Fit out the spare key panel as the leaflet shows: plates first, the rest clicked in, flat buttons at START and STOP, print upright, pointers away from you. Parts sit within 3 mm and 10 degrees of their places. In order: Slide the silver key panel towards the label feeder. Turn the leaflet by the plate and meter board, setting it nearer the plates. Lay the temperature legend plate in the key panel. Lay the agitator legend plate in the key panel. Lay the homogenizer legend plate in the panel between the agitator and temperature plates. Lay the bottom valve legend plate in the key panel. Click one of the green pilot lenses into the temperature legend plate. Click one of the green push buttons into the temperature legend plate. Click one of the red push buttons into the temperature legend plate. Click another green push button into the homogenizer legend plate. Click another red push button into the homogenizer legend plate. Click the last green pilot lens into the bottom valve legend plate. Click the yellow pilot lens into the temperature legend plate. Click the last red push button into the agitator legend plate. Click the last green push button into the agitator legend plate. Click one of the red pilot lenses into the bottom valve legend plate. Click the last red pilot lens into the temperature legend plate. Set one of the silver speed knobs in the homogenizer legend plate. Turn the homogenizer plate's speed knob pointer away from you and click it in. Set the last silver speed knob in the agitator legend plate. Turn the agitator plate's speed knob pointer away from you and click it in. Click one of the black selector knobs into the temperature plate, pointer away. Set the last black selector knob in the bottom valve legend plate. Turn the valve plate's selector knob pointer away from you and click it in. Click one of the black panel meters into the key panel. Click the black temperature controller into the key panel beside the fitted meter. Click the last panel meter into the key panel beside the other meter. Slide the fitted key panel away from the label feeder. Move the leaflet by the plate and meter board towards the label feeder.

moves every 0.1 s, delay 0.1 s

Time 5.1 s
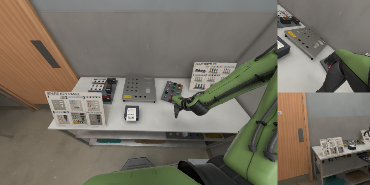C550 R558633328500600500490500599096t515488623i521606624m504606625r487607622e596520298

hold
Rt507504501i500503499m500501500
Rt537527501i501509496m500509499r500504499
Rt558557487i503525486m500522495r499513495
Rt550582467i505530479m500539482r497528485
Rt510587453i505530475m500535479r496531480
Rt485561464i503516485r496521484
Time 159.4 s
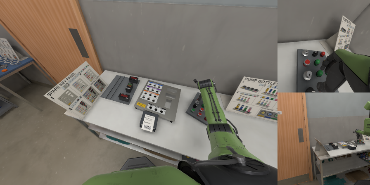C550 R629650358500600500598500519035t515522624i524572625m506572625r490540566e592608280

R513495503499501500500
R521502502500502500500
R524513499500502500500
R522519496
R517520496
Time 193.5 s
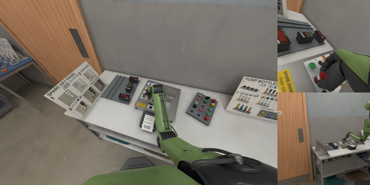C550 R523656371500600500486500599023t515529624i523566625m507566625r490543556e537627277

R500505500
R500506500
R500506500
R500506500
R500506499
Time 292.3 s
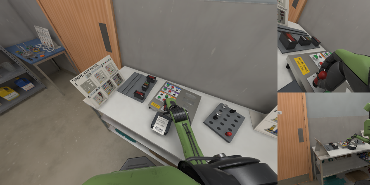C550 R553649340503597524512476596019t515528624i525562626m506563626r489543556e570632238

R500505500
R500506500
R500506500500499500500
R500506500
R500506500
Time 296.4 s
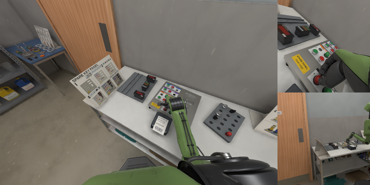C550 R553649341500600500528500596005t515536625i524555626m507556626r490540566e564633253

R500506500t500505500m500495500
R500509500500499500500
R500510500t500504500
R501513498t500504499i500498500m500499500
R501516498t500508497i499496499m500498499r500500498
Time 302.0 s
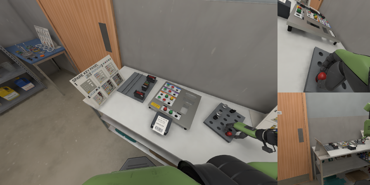C550 R655662297500600500466500594023t515529624i524567625m506566625r490540566e627564243

Rt500504500i500495500m500495500
Rt500499500m500501500
Ri500495500
Rt500506499i500499500m500497499
R500498500500498500500t501513497i499498499m500494498r500500498
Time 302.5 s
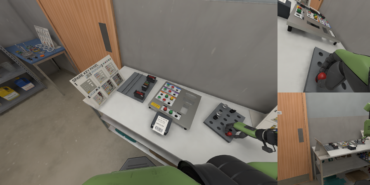C550 R655662297500600500465500594020t515528625i524561626m506564625r490540566e627564243

R500496500500497500500t501512497r500500497
R500494500500495500500t501511497i499496498m500494498
R500492500500494501500i499495498r500500497
R500489500500493501500t501511497r500500497
R500487500500491501500m499493498
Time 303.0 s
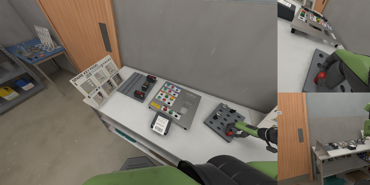C550 R655659297499600500458500591017t515531625i524562625m507563625r490540562e627563244

R500482500499488501500i499495499r500500497
R498478501499486502500t501512497
R491477508500488505500t500512496r500501497
R482478516501493508500i499494498m500493497
R475482528502499509500t500513496r500501498
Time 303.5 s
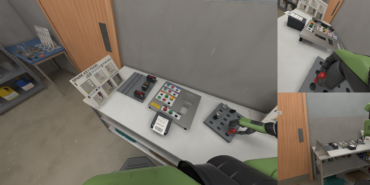C550 R653649299493600499440497580016t515531624i523562625m506563626r490541558e627559249

R471485537504503508500r500501499
R472489544506507506500r500501499
R474492546508510504500t501514496m500493497r500501499
R476495546510512501500t501515496i499494498m500492497r500501499
R478497545512513499500
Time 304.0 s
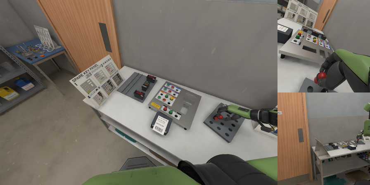C550 R638643321483598510449483584016t515531624i523562625m506562625r490542556e627557253

R478498543513514498500
R478499539513515498500
R477499535512515497500
R475500531512514497500
R472499527512514497500
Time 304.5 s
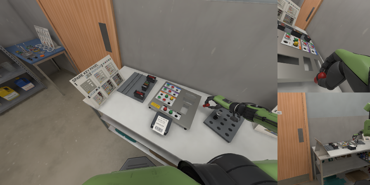C550 R625642344493593536472464589016t515531625i523562625m506562625r490543556e626566247

R470499523511514498500
R467498521510514498500
R465496519509514499500
R462494518508513500500
R460492518506513500500
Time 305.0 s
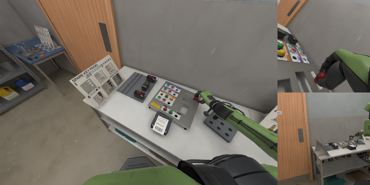C550 R611640355505587550491451587016t515531625i523562625m506562625r490543556e622582242

R458491518504513501500
R457491519502513503500
R456492522499513504500
R456493524495512505500
R454497526491510506500
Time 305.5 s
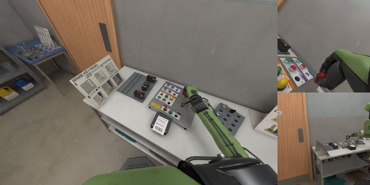C550 R586635367514586549516449584016t515531625i523562625m506562625r490543556e595617251

R454502526487507507500
R455506524484504507500
R458508521483501507500
R462510517483499506500
R466511514483498505500
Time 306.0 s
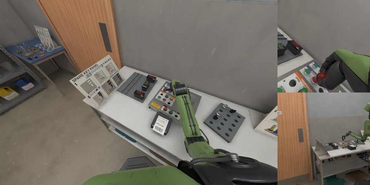C550 R565638377506596526526473593016t515531625i523562625m506562625r490543556e570625271

R472512509485497504500
R478513506487497503500
R485515503490498502500
R490514502493498501500
R495509500
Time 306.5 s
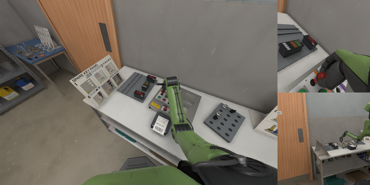C550 R553646380500600501523499597016t515531625i523562625m506562625r490543556e555621286

hold
R500500500500500500500
hold
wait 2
R501501500500501500500
R502502500
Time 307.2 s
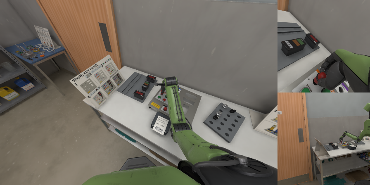C550 R552647380500600500522500597016t515531625i523562625m506562625r490543556e555621286

R502504500
R501505500
R500506499
R500506499
R500506500m499491496
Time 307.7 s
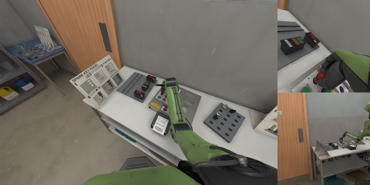C550 R553649380500600500523500597016t515531625i523562625m506562625r490543556e555622286

R499506500500500500500
R499506500
R500506500
R500506500
R499506500500499500500
